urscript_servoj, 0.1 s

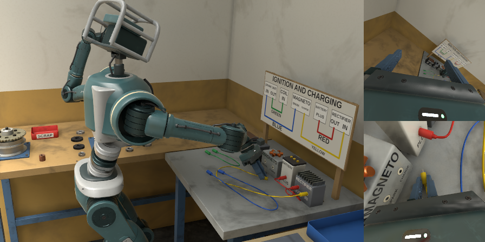R joints 78 18 -99 75 -133 91 118, 582 -170 16, 36 -49 -79, -81 -59 0, 13. L joints 124 130 -38 132 123 -87 -143, 172 416 463, 96 -5 -29, 8 -91 41, 110. Torso joints 406. Base. Camera -214 -1315 732, 33 88 -34, 94 -34 3
servoj([1.3529, 0.3125, -1.7316, 1.3117, -2.3163, 1.5907, 2.0543]) # right
rq_move(226) # right
servoj([2.1588, 2.2613, -0.6666, 2.3000, 2.1519, -1.5169, -2.4915]) # left
rq_move(0) # left
set_torso([0.406])
set_base([0.000, 0.000, 0.0000])

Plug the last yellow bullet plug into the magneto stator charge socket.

servoj([1.3836, 0.3331, -1.7173, 1.3586, -2.3000, 1.6223, 2.0442]) # right
rq_move(255) # right
servoj([2.1588, 2.2612, -0.6657, 2.2997, 2.1525, -1.5175, -2.4916]) # left
set_base([0.000, 0.000, 0.0003])
